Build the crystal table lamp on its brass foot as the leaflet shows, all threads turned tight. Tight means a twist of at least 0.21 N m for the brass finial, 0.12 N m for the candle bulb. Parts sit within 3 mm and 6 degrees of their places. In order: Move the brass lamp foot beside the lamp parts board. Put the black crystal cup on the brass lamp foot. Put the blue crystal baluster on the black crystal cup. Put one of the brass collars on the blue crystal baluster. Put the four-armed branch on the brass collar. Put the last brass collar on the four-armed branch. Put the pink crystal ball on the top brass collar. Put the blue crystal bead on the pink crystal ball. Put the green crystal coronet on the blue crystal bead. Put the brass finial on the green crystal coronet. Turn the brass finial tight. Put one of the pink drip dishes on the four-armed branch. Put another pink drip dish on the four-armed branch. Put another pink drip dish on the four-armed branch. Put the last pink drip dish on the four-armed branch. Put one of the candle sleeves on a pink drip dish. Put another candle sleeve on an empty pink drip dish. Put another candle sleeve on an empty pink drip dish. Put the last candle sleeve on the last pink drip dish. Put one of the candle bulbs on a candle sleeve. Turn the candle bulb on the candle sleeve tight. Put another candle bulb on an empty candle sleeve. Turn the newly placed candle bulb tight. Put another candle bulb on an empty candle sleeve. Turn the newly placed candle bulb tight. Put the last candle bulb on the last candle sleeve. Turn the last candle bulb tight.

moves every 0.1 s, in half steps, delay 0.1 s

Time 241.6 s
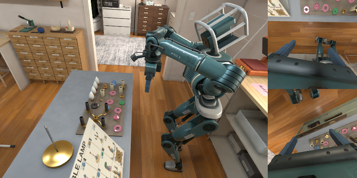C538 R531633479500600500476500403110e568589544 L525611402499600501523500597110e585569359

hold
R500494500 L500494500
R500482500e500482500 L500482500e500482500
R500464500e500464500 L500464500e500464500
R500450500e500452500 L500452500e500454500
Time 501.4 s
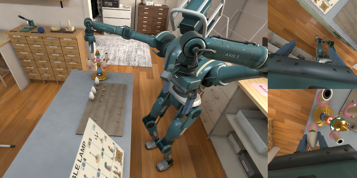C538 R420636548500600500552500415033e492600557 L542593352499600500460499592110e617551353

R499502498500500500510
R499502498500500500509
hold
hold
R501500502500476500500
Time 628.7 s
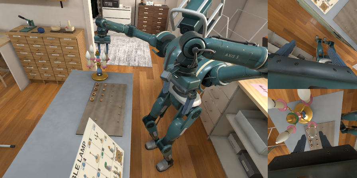C538 R450622517500600500600500503045e499594566 L542593352499600500460499592110e616551353

R566452492501468502520e524464519
R573464494500464500500e528474524
R576468497499462498530e526480522
R575470503500464497500e529482525
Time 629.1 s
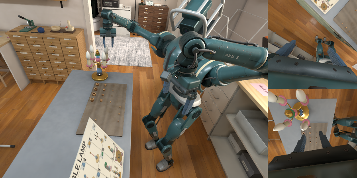C538 R464611515499600500597501526045e505588571 L542593352499600500460499592110e616552353

R569474508502468499531e530482524
R558480507500474500500e532480523
R542488507499480498500e524488516
R525492505500488497500e513494510
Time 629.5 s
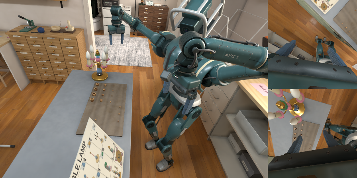C538 R477606516499600500589501546080e511585575 L542593352499600500460499592110e616552353

R513496503502494499500e507496505
hold
R501500502
hold
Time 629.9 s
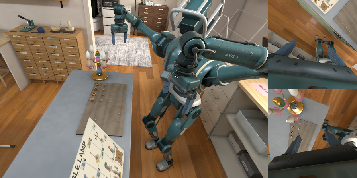C538 R480606517500600500587500550080e512584576 L542593352499600500460499592110e616552353

hold
hold
hold
hold
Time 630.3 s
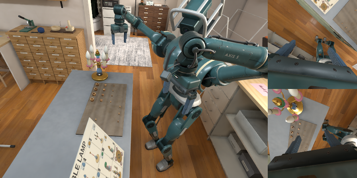C538 R480606517500600500587500550080e512584576 L542593352499600500460499592110e616552353

hold
hold
hold
hold
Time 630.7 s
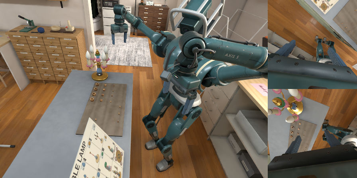C538 R480606517500600500587500550080e512584576 L542593352499600500460499592110e616552353

hold
